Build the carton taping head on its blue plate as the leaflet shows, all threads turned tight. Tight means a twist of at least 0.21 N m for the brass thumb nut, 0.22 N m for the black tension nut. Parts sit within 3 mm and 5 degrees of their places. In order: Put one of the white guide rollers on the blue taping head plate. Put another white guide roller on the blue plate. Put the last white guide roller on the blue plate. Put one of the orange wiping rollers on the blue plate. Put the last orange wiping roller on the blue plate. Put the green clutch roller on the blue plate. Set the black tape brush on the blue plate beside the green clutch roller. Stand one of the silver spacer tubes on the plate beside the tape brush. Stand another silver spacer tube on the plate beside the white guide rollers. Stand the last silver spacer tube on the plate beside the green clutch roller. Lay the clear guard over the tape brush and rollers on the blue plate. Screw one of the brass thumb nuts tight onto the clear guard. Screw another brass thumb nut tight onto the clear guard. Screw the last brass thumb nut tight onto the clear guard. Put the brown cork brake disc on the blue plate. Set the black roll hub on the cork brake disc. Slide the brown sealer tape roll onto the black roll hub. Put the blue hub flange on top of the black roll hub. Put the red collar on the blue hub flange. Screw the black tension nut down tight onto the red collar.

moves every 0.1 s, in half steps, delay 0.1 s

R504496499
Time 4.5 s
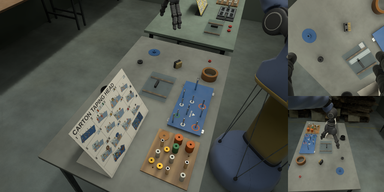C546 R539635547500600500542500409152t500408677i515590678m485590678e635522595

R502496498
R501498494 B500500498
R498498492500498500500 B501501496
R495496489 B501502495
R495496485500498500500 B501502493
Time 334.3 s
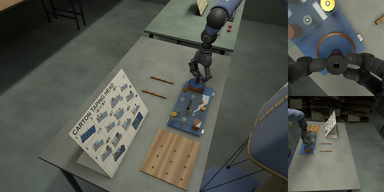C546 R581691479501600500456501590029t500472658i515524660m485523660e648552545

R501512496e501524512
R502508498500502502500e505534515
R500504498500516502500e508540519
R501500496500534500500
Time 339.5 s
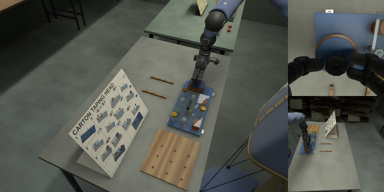C546 R581694479500600500473500404041t500467658i515531660m485531660e648566551

R502496498500406500500e504498501
R502496498500406500500
R499498496500408500500e502498502
R499498496500408500500
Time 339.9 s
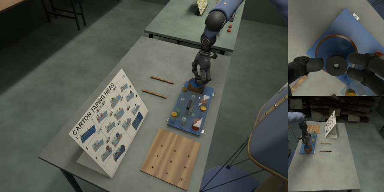C546 R581694479501600500543500410041t500467658i515531660m485531660e648565551

R499496496500406502500e506496501
R499498496498406502500
R499498496500408500500e505498503
R502498498500408500500
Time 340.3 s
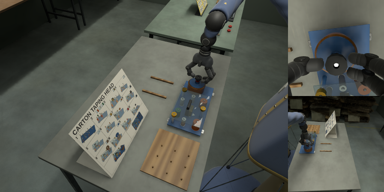C546 R581694479500600500591500460041t500467658i515531660m485531660e648564550

R499498496500406500500e504496501
R501498496500406500500
R501496496500408500500e504498501
R502498498500408500500
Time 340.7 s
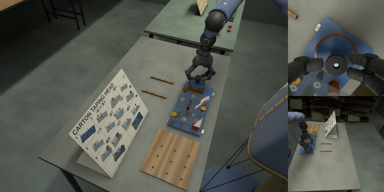C546 R581694479501600500596499529041t500467658i515531660m485531660e647562549

R502498498500406500500e504496501
R499498496498406500500
R499496496498408502500e508498500
R502498498500408502500
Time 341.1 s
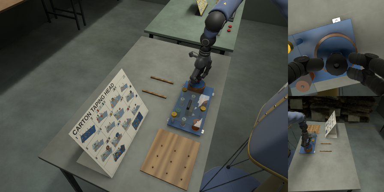C546 R581694479501600500553500585041t500467658i515531660m485531660e647561549

R502496498500406500500
R502498498500406500500e506498501
R502498498498408500500
R501496496498408500500e506498501
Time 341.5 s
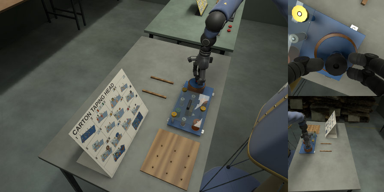C546 R581694479501600500485500599041t500467658i515531660m485531660e647560548

R502498498500406500500
R502498498500408502500e504498499
R502498498500438500500
hold
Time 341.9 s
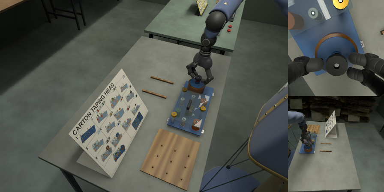C546 R581694479501600500431500572041t500467658i515531660m485531660e647559548

hold
R500498498500500500500
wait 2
R499496496500502500500t500503500i500497500m500497500
Rt500506500i500495500m500495500
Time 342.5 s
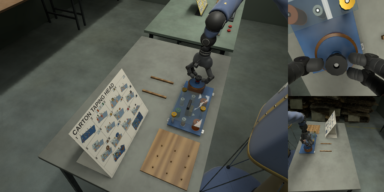C546 R581694479501600500430501571041t500467658i515531660m485531660e647559548

R499498496500502500500i500495500m500495500
R502498498500504500500t500504500i500495500m500495500
R500498498500508500500t500498500i500495500m500495500
R500498498500514500500t500498500i500499500m500499500
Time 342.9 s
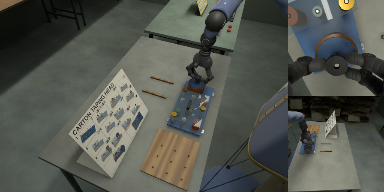C546 R581694479501600500432501573032t500472659i515526660m485526660e647559548

R500498498502530500500t500502499i500499499m500499499
R501498496502550500500t500506497i500498498m500497498
R501498496502570500500t500508497i500496498m500496498e505504505
R499496496500586500500t500506497
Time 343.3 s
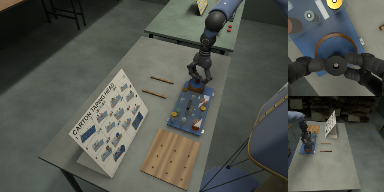C546 R581694479501600500456500590031t500472658i515525660m485525660e647560548

R499496496500594500500t500507497i500494498m500494498e510508506
R500496498502596500500t500507498
R500496498502596500500e505508505
R499496496502594500500m500494498
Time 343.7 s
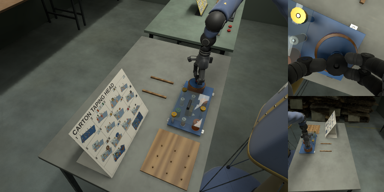C546 R581694479501600500525500597029t500472658i515524660m485525660e647561549

R500496498500594500500e510510506
R500498498500594500500
R502498498502594500500e505508505
R502498498502594500500
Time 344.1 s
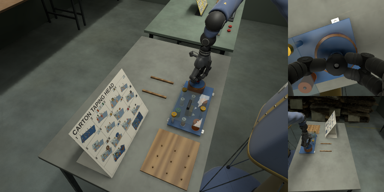C546 R581694479500600500582500557029t500473658i515524660m485525660e648562549

R500498498502594500500e505508505
R502496498500596500500
R502496498500596500500e507510505
R502498498502594498500
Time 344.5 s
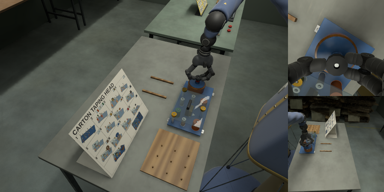C546 R581694479500600500599500488029t500472659i515524660m485525660e648563550

R501498496502594498500e501506504
R501498496500596500500
R502496498500594500500e509508504
R502496498502594500500
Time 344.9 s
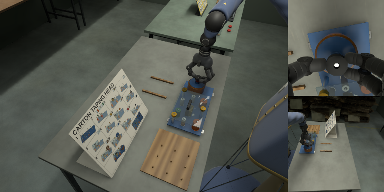C546 R581694479500600500573500432029t500472658i515524660m485524660e648564550

R501498496502594500500e503508503
R501498496500596500500
R501496496500596500500e507508505
R501498496500594498500
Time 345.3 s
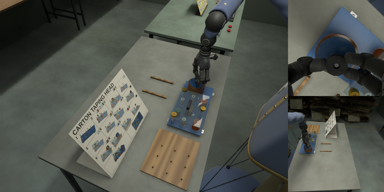C546 R581694479500600500500500400029t500472658i515524660m485524660e648565551

R501498496500594498500e505506503
R501496496502596500500
R501498496502596500500
R499498496500594500500e510512506
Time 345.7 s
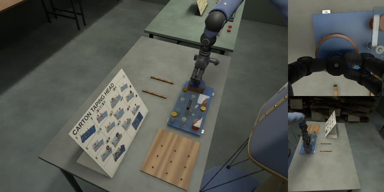C546 R581694479501600500434501425029t500472659i515524660m485524660e648567551

R499496496500594500500
R501498496500594500500e507510505
R499498496500594500500
R499496496502596500500e503506503
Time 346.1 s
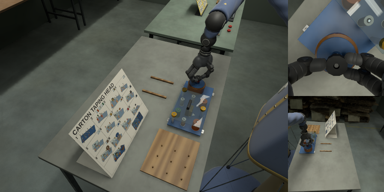C546 R581694479500600500401500486029t500472659i515524660m485524660e648568552

R499496496502584500500
R499498496500546500500
R500498498500514500500
hold
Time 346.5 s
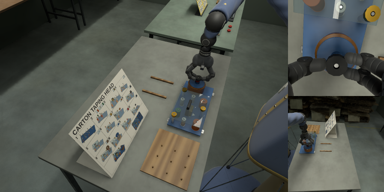C546 R581694479500600500406501533029t500472659i515524660m485524660e648569552

Rt500507497i500495498
Rt500504498i500497499m500497499
R499496496500498500500t500501500i500499500m500499500
R499496496500494500500t500499500i500501500m500501500
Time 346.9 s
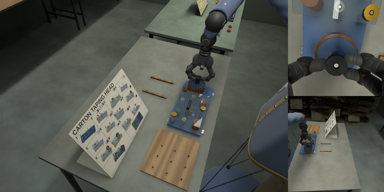C546 R581694479501600500406501534030t500471659i515524660m485524660e648569552

R502498498500488500500t500498500i500503500m500502500
R502498498500472500500t500497500i500504500m500504500e506498501
R502498498500442500500t500496500i500506500m500506500
R500496498500416500500i500504500e504498501
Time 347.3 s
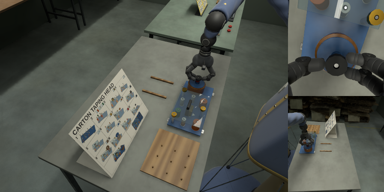C546 R581694479501600500400501510037t500468659i515528660m485528660e648568552

R500498498500408500500t500499500m500503500
R500498498500406502500i500501500e506498501
R502498498498406502500
R502496498500408500500e506498501
